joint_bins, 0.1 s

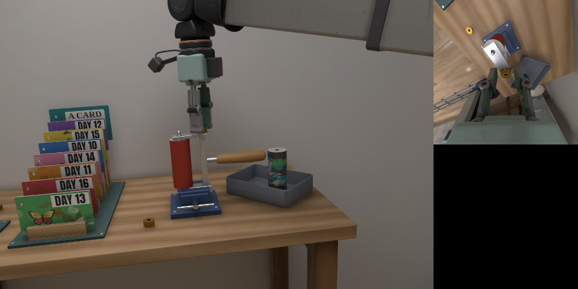R joints -42 101 220 220 0 -101 160, 705 594 176, 0 0 -100, 88 -47 0, 34. Torso joints 542. Camera 10 642 299, 97 -11 -24, -12 -99 -6

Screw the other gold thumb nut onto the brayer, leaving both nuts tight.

127 130 129 129 128 126 121 90 128
